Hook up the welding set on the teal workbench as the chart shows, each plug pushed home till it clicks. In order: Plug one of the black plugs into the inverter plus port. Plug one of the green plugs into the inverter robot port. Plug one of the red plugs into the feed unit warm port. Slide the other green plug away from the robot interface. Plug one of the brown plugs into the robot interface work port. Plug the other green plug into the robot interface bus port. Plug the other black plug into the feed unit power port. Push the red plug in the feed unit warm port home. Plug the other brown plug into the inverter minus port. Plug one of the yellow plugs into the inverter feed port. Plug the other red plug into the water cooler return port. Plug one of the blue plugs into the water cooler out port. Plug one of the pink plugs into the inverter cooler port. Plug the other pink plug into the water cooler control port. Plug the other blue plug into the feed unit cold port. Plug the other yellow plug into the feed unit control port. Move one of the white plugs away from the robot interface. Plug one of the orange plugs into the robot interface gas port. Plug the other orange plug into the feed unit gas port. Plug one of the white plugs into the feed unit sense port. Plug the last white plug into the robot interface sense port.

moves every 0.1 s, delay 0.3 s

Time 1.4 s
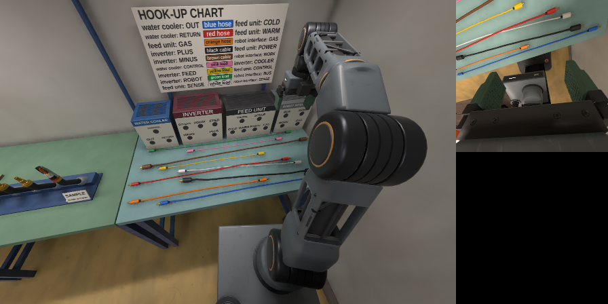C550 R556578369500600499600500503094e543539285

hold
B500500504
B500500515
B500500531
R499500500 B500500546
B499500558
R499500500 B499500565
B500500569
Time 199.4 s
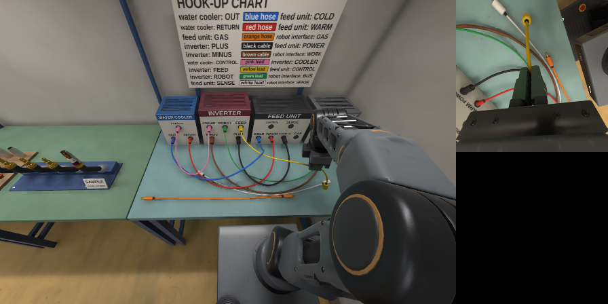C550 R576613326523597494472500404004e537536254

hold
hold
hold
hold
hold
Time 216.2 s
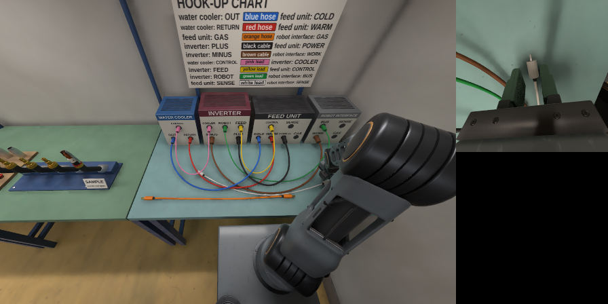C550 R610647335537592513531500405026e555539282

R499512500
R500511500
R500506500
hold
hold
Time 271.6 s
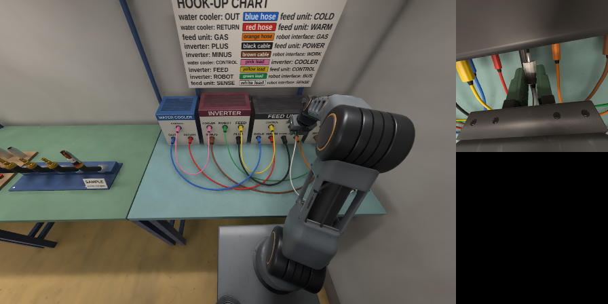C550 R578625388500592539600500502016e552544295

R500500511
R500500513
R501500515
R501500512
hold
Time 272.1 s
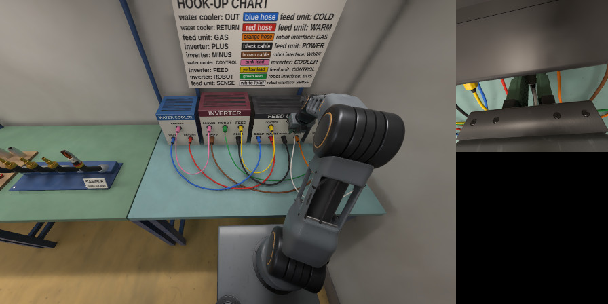C550 R578625392499592538600500502016e552545299

hold
R501500504
R501500498503500500515
R501500497502500500514
hold
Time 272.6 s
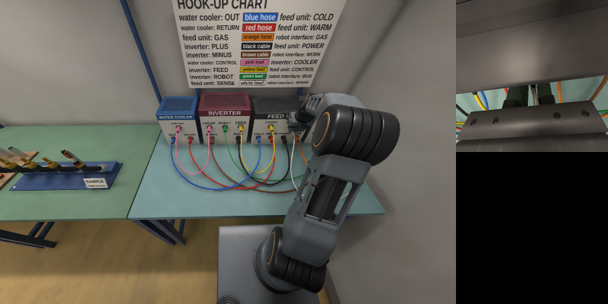C550 R578625393499593537600500502016e553546300

hold
R500499498
hold
R500498499
R501489496500501500500
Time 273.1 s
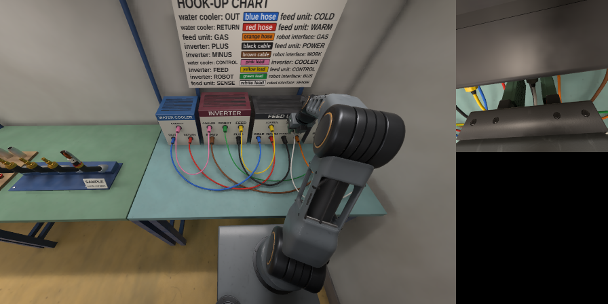C550 R578625391499592539600500502030e552545298

R504481491500502500496
R516487481500508500500
R528499471500514500500
R534506465500517500500
R535509463500517500500
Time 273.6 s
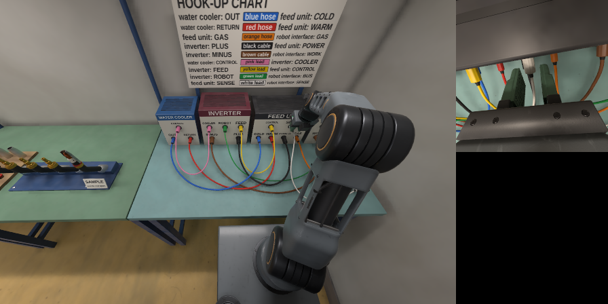C550 R580620388501592540600500499026e552544295

R535511462500517500500
R535512462500517500500
R533513462499517500500
R533513461499517500500
R533514461500516500500
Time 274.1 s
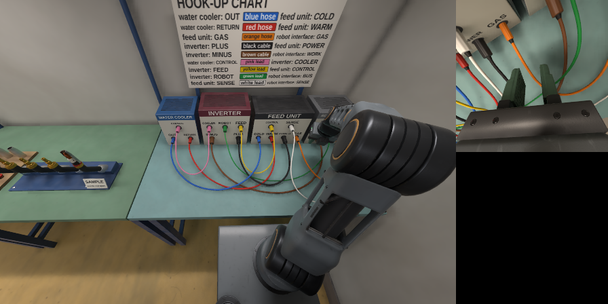C550 R598624368513592538595500468026e553540285

R533514461500516500500
R533515461499517500500
R533516461499517499500
R533517464499516499500
R533519466500517500500
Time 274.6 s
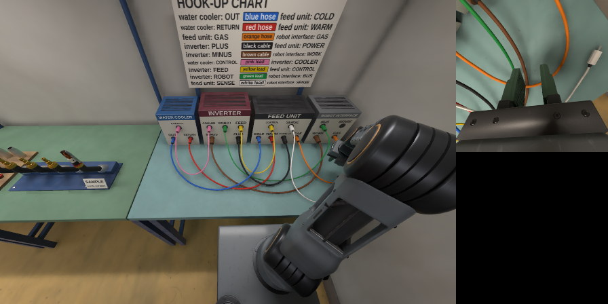C550 R616631347523592532580501440026e555539279

R534521473500517500500
R533521481499517500500
R527517490499514500500
R520512496500510499500
R511506499500505499500
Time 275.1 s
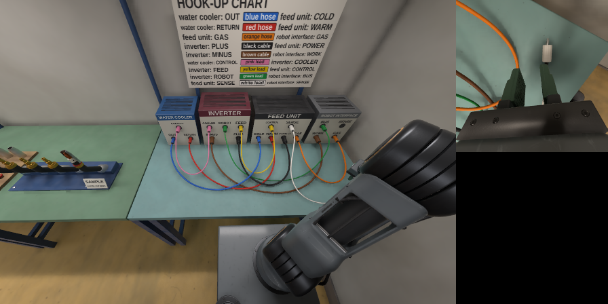C550 R634642329532592523557501418026e563541279

R503502500
hold
hold
hold
hold
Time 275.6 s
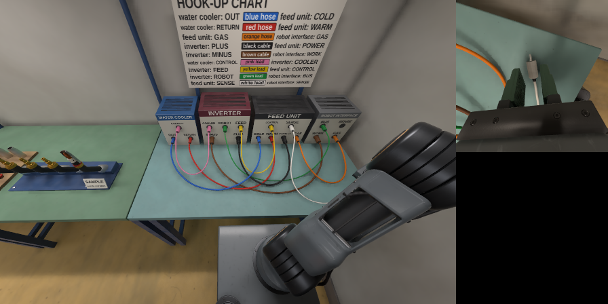C550 R641646327535592518546500411026e570545282

R500500501
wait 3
R498507500500501500500
R497515499
R497516499
R498514499
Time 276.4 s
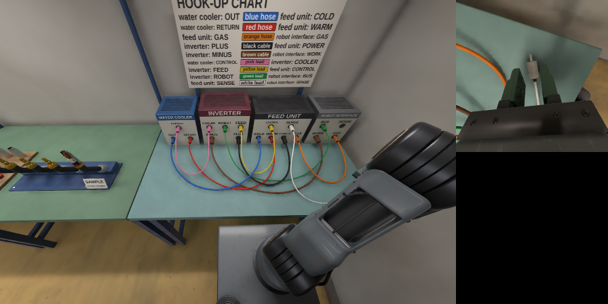C550 R641646327535592518546500411026e570545282

R499512500
R500511500
R500507500
hold
hold
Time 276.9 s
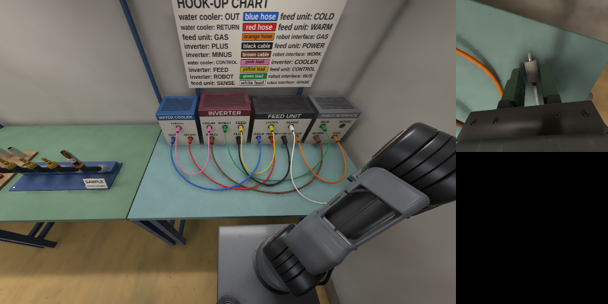C550 R640654327535592518546500411026e574547285

R500500500500500501474
hold
hold
hold
hold
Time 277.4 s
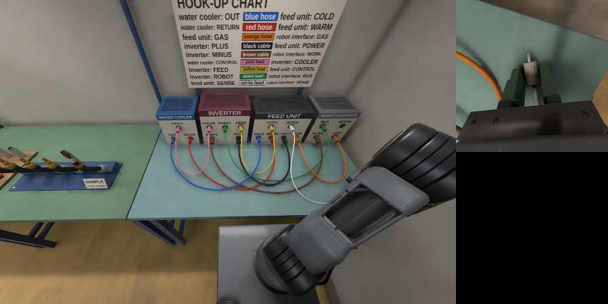C550 R640655327535592518546500411026e574547285

hold
R500498500
R499488499
R497477499500499500500
R498468509500494500500
